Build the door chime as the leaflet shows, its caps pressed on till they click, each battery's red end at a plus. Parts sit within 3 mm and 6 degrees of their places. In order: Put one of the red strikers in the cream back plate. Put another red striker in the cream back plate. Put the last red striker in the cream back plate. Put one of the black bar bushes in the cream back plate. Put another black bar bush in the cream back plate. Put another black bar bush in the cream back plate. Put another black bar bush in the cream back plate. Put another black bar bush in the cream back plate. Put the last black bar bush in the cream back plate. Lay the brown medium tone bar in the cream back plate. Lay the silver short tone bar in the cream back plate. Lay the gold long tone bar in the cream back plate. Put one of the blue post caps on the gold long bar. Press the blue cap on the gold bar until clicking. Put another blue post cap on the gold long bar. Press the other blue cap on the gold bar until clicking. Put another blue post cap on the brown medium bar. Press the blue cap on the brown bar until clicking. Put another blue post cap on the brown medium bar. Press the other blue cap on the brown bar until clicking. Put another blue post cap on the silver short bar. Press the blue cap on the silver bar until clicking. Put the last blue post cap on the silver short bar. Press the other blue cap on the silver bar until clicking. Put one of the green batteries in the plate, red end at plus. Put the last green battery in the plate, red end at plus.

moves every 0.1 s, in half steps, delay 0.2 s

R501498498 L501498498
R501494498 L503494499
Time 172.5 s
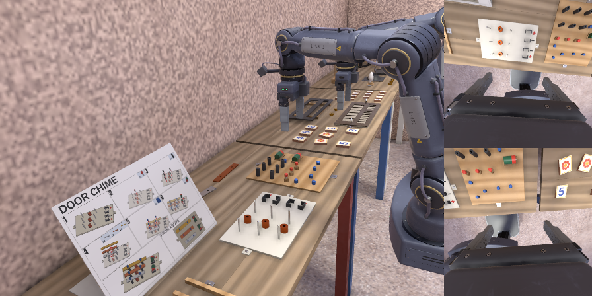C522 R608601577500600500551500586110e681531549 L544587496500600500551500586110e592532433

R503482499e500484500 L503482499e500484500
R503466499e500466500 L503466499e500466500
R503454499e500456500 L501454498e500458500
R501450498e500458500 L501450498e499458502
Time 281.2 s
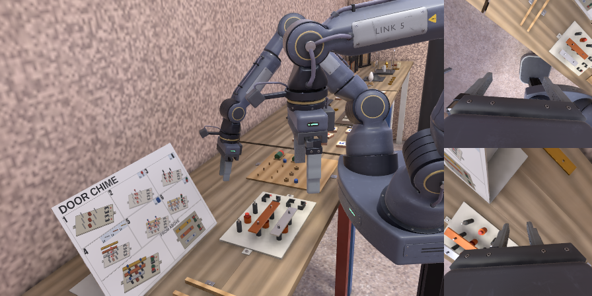C522 R487638520479598495478500598038e553527544 L531577394500600500502500600110e609508388

R412498543500536511500
R412498543502536511500
R412498543502536511500
R414504544502536511500
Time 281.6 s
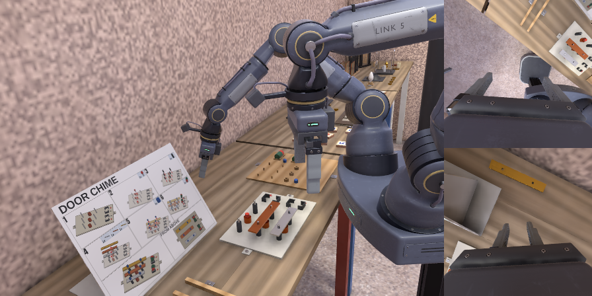C522 R467638531470595502506500600038e546534542 L531577394500600500502500600110e609508388

R415516542504536512500
R425538538505534510500
R436564533505532508500
R456574524503524508500
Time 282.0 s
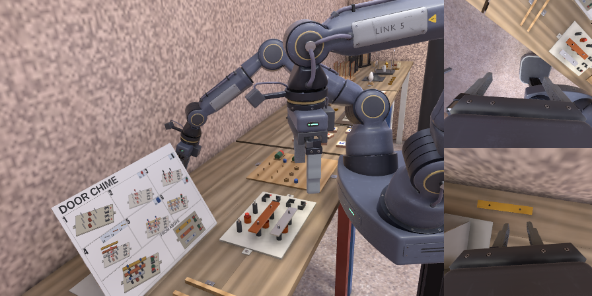C522 R448640540465593512533500594038e536545537 L531577394500600500502500600110e609508388

R480566512
R496544505501504503500
R502518501
hold
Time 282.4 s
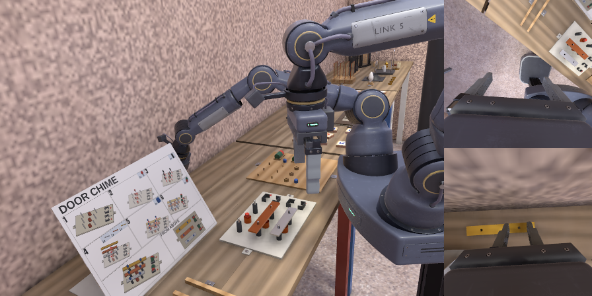C522 R438654546463591520549500587038e527561532 L531577394500600500502500600110e609508388

hold
hold
R501514503
R501528503
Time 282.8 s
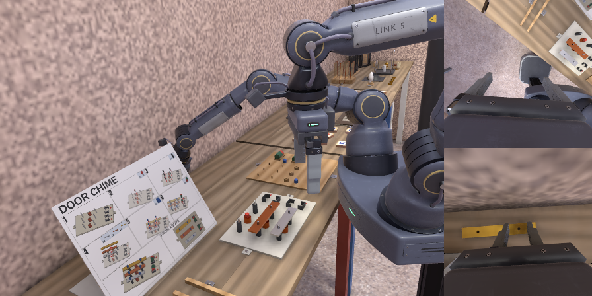C522 R438657546463591521550500587038e527563531 L531577394500600500502500600110e609508388

R502534501
R504530501
R512518509
R521504519
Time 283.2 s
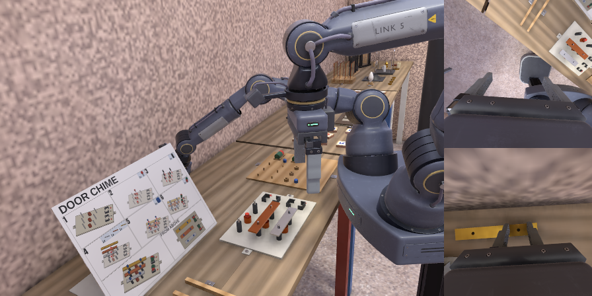C522 R437663546463591521550500587038e526567531 L531577394500600500502500600110e609508388

R533504530
R539504537e513476528
R543504538e514476531
R546504537
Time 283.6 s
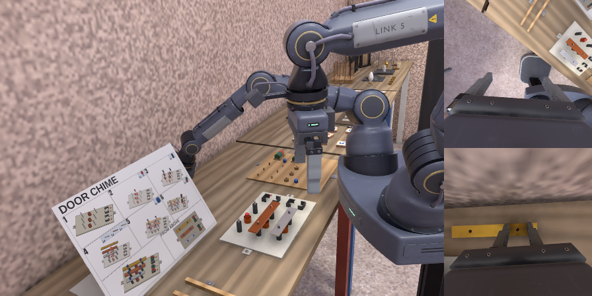C522 R442663550463590521550500587037e527565533 L531577394500600500502500600110e609508388

R550504532
R552504527
R557504520
R556504515
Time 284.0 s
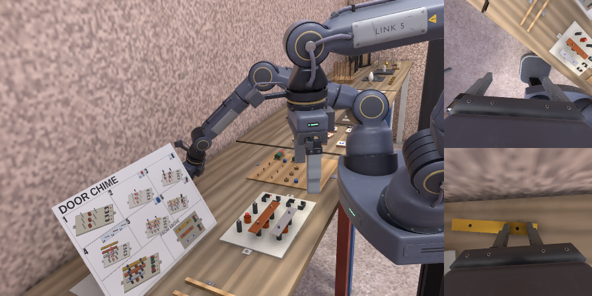C522 R451663557462590521550500587037e530558538 L531577394500600500502500600110e609508388

R547504507
R537502504
R521492502
R510480502
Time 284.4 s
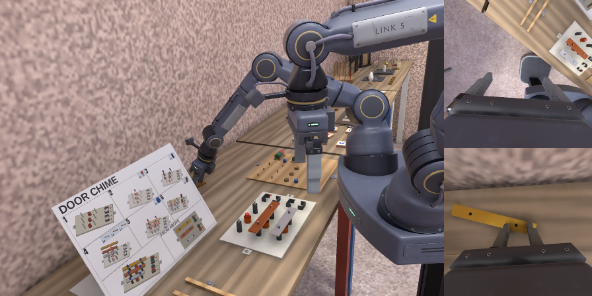C522 R461663560462590521550500587037e533551539 L531577394500600500502500600110e609508388

R502470501
R503472499
R503482499
R503494499
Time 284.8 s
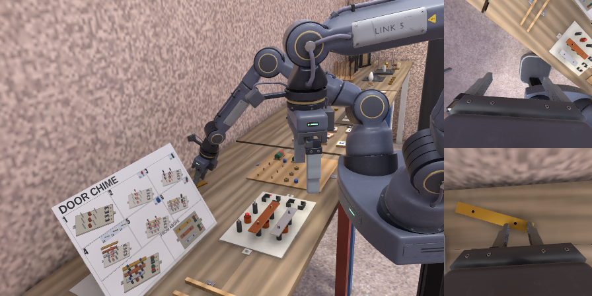C522 R462659560463590521550500587038e535548539 L531577394500600500502500600110e609508388

hold
hold
R502474501
R502452501
R499450497499492497500
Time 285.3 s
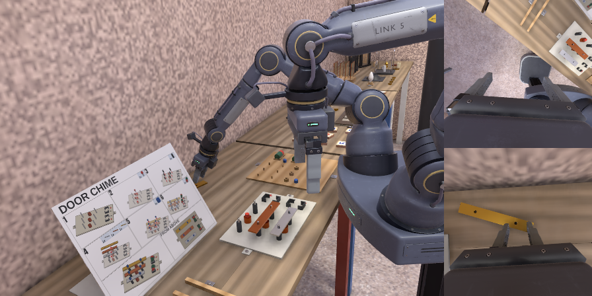C522 R462658560463591521550500587038e536546540 L531577394500600500502500600110e609508388

R498458495496480494505
R493472495495472490500
R491482495496466488500
R488492491496464488500
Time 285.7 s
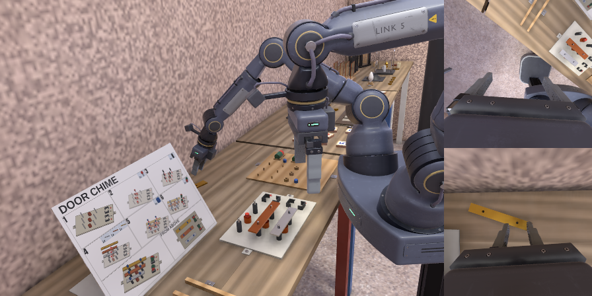C522 R462649559464592518544500590038e540541544 L531577394500600500502500600110e609508388

R488496491496464488500
R488498491496464488500
R488498491498464489500
R488500491499464487500
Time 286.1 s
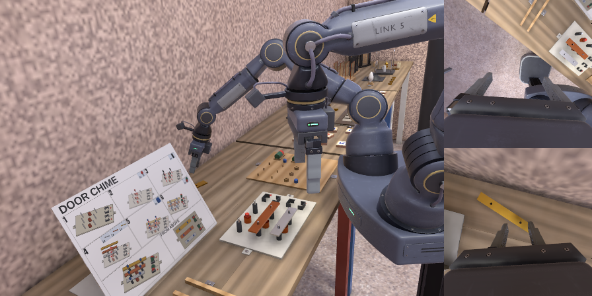C522 R459646558470595506518500598043e542546553 L531577394500600500502500600110e609508388

R488502491501464487500
R490506494502464488500
R493508495502466488500
R495510496502466488500
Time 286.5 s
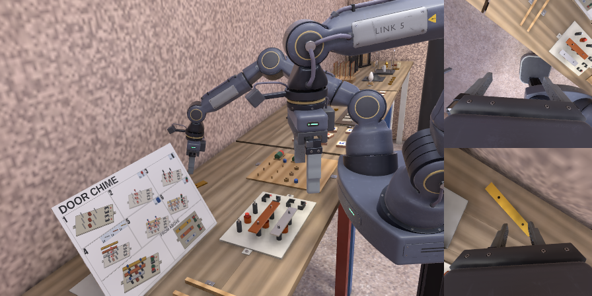C522 R456646556479598498491500600043e539554556 L531577394500600500502500600110e609508388

R495512496504464489500
R497514497504464489500
R499514497504466489500
R501516498506464490500
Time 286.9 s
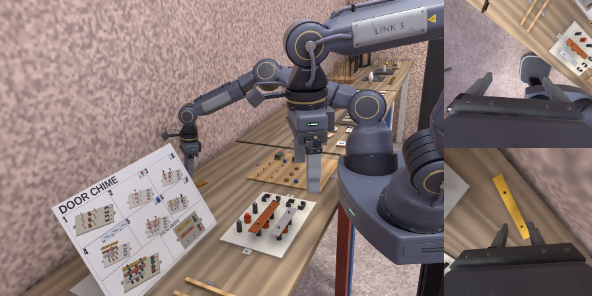C522 R454649555489599496464500593043e534562554 L531577395500600500502500600110e609508388

R502518501508466490500
R502526501507476494500
R503532499503488497500
R502522501
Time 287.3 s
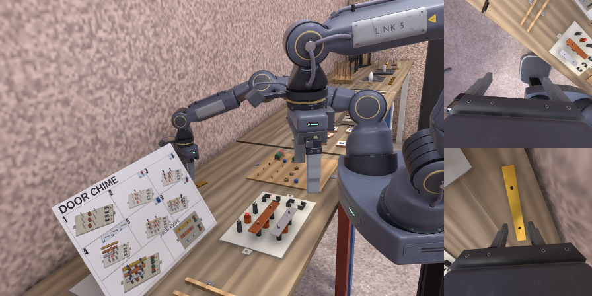C522 R454653555498600498441500580043e530571550 L531577394500600500502500600110e609508388

hold
R502498501500500500500
hold
R503498499
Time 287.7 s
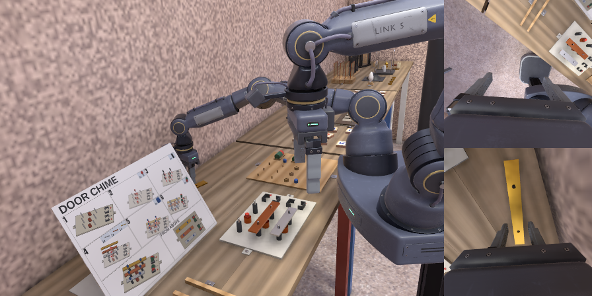C522 R454658555500600500436500577043e529575549 L531577394500600500502500600110e609508388

R503500499
R503514499
R503528497
R503534497
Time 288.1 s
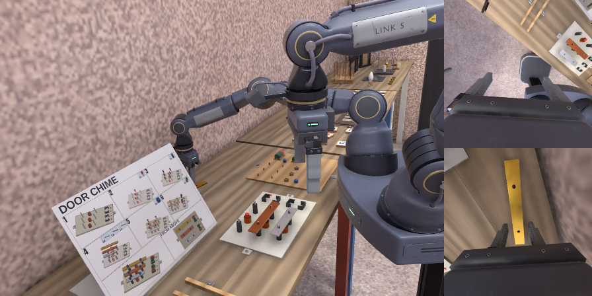C522 R454658555500600500436500577043e529575549 L531577394500600500502500600110e609508388

R503532499
R503520499
hold
hold
